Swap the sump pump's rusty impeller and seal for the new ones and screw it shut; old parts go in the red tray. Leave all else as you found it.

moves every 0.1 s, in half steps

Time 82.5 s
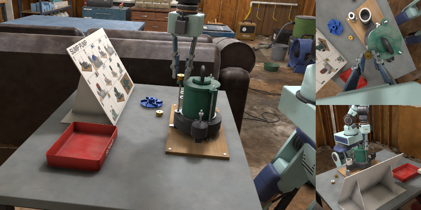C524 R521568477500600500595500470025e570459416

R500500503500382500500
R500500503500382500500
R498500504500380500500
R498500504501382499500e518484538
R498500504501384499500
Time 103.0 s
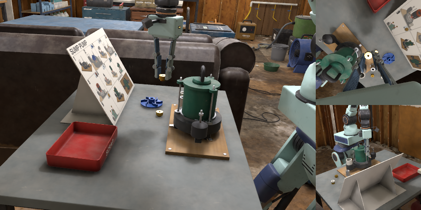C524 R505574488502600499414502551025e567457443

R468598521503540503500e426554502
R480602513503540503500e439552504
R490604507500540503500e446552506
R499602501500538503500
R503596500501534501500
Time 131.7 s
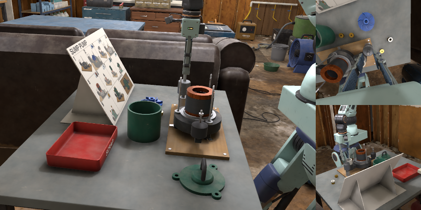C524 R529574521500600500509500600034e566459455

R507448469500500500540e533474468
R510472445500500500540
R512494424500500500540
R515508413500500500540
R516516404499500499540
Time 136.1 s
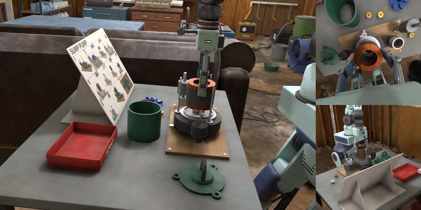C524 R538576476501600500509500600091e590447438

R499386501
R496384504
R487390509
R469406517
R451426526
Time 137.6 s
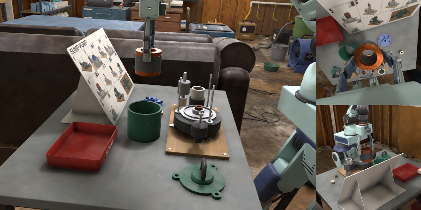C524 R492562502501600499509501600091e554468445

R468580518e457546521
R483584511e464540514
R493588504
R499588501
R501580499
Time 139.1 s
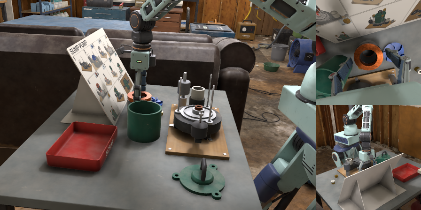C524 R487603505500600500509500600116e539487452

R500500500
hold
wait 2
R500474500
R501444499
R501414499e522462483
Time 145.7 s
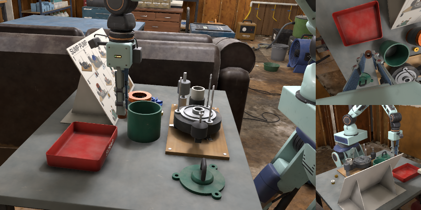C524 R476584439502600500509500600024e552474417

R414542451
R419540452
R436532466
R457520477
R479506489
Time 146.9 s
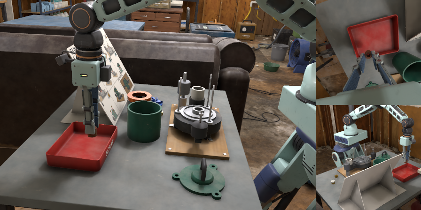C524 R459592429500600500509500600024e540492415

hold
hold
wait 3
R504512504
R507528510
R505548509
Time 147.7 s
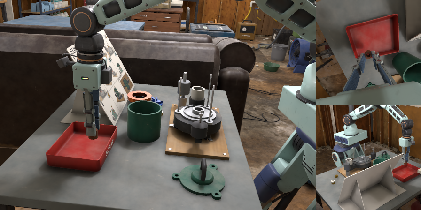C524 R459595430500600500509500600024e539493416

R503562503
R500564500
R500554500
R500532500
R500514500500500503516
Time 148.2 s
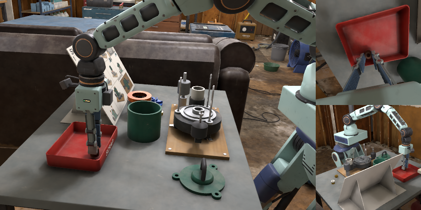C524 R459610431500600500509500600024e536500416

R500506500
R499502499500500500500
R500500500
hold
hold
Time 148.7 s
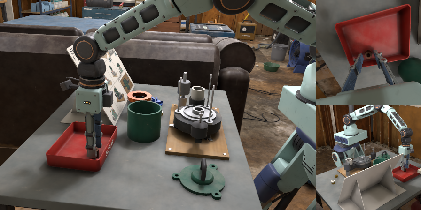C524 R459610431500600500509500600040e536500416

hold
R500486500
R501466499
R508434503e519462494
R518412511500500500516e527446494
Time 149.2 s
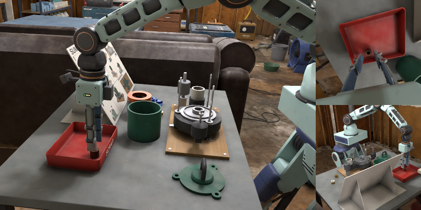C524 R460603431500600500509500600040e538495415

R534404520
R554414532
R572430543
R583444549
R590454551
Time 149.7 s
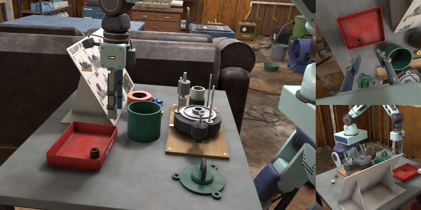C524 R475582440499600500509500600056e552474417

R590458551
R591460552e562442517
R591460552e563448518
R590460554
R588460552
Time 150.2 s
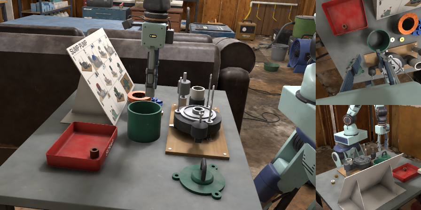C524 R500570454499600500509500600056e571457423

R590460554
R590462554
R592464554
R591470552
R583492549
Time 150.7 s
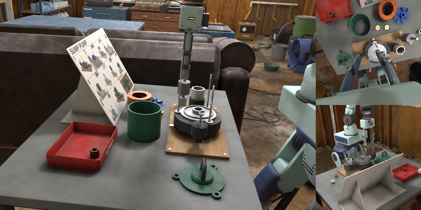C524 R524561468499600500509500600056e593446435

R572520543
R551556532
R533582521
R515594511
R507596505e410530482
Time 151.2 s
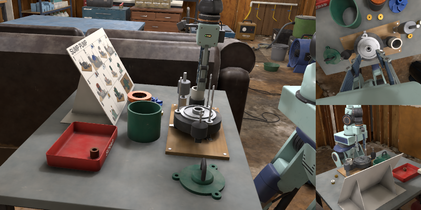C524 R537576476500600500509500600056e589447436

R501576501e427528488
R499550501e456520499
R500524500
R500506500500500500500
hold
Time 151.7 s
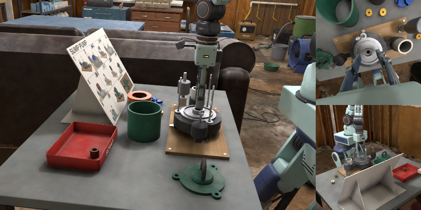C524 R537589476500600500509500600056e577452435

hold
hold
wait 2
R500514500
R501528499
R501532499
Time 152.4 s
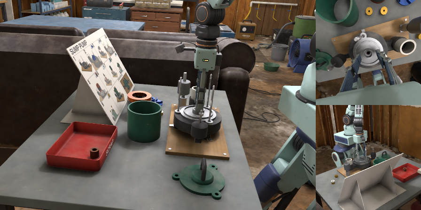C524 R537592476500600500509500600056e575453436

R501526499
R501518499
R500512500
hold
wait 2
R500500500500500500472
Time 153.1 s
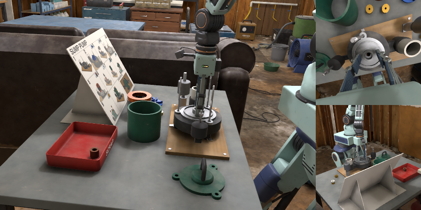C524 R537596476500600500509500600056e571455437

hold
hold
hold
hold
hold
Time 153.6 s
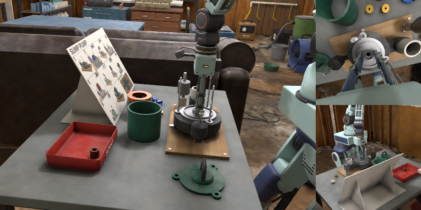C524 R537596476500600500509500600039e571455437

hold
hold
hold
hold
R500478500
R500454500
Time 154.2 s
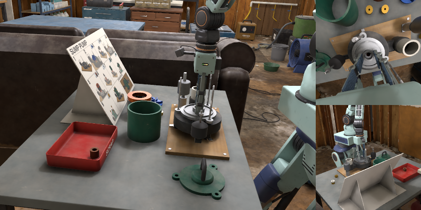C524 R537593476500600500509500600039e573454436

R501438499
R501434499
R500432500
R500434500
R500434500
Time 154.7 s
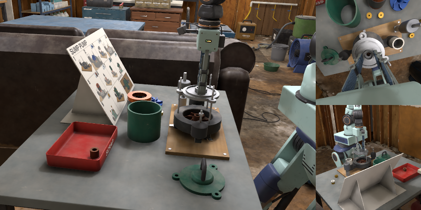C524 R538575476500600500509500600039e588447436

R500436500
R500436500
R499434499
R496426496
R491426487
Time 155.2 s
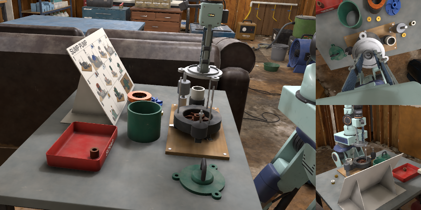C524 R537557475500600500509500600039e604444441

R476440473
R464466457
R449500441
R439526431
R435540426e429516443
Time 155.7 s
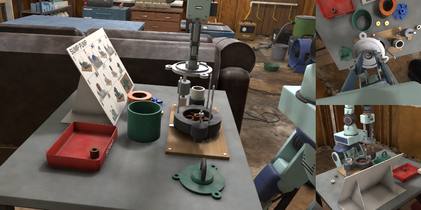C524 R525555461501600500509500600039e601444438

R434544428e429520440
R437546428e433524445
R437548428e436528447
R437548428
R438546429
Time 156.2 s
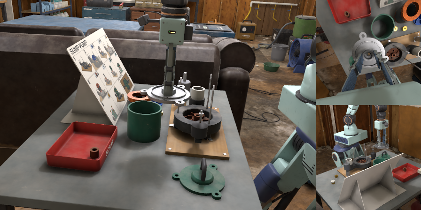C524 R508568441501600500509500600039e582452422

R438554429
R442562434
R449574444
R460582456
R472592469
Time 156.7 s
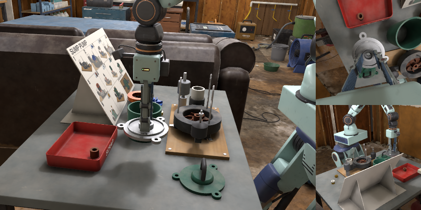C524 R495588425501600500509500600039e565465411

R480596481e451552479
R489594491e455550484
R496586498
R500562503
R500538503
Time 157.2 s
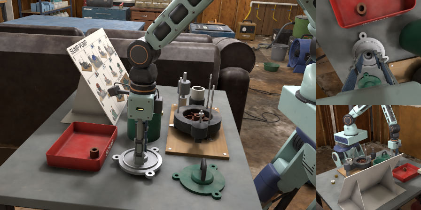C524 R493610423501600500509500600039e553478408

R501520501
R501512501500500500517
hold
R500500500
hold
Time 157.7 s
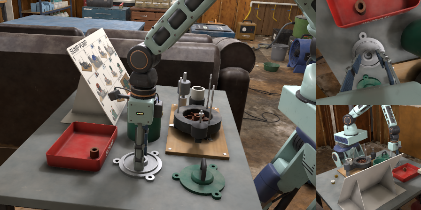C524 R493613424500600500509500600056e551479408

hold
hold
R500482500
R501460501
R507436507
R516422518500500500484
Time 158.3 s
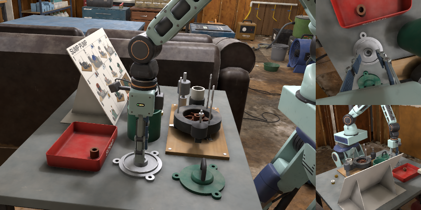C524 R493605424500600500509500600056e555474409

R531428537
R547444555500500500500
R556462568e541456530
R563472575
R566480575
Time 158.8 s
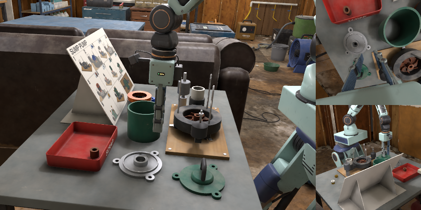C524 R506591439499600499509501600040e567461417

R566480578
R566480578
R563480575
R564480577
R566482575
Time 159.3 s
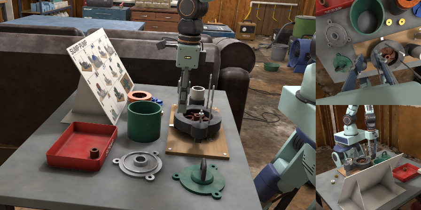C524 R523585460499600499509501600040e577453429

R562490571
R555502563
R542524551
R528542537
R515546519
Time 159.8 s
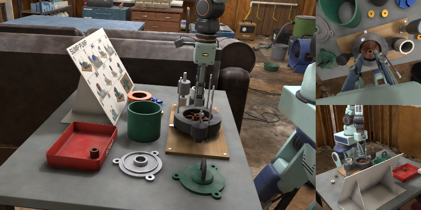C524 R536589475500600499509501600040e578451437

R505538506
R503522500e479510495
Re490504492
hold
hold
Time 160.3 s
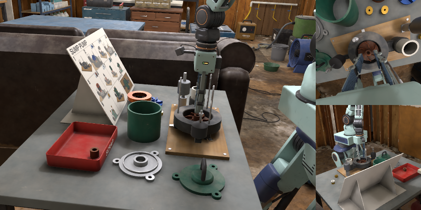C524 R537594476500600500509500600040e573454437

hold
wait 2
R500514500
R501526499
R501528499
R501522499
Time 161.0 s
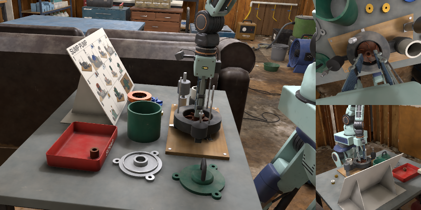C524 R537598476500600500509500600040e570455438

R501516499
R500512500
hold
hold
hold
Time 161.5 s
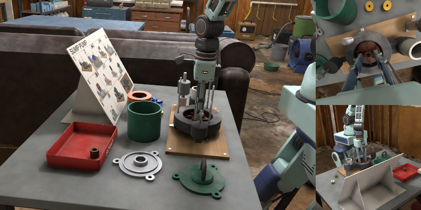C524 R538601476500600500509500600040e568457439

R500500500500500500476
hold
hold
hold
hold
